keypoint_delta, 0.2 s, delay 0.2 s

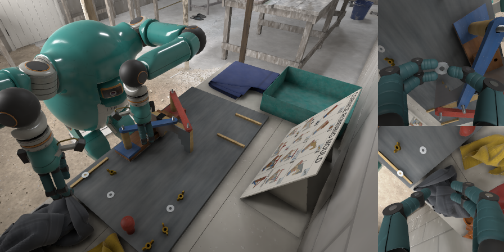R -313 488 333, -1 100 0, 31 0 -95, 34, tips 0 -27 145, 12 25 146, -12 24 146. L -151 545 545, 0 100 -1, -35 1 94, 14, tips 0 19 130, 12 -12 131, -12 -12 131. Base. Camera 686, -1 67 74, 100 2 0

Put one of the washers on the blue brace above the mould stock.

R500500500499500505502500496t500500500i500500500m500500500 L563473567503501489495501516t500496498i500503499m500504498
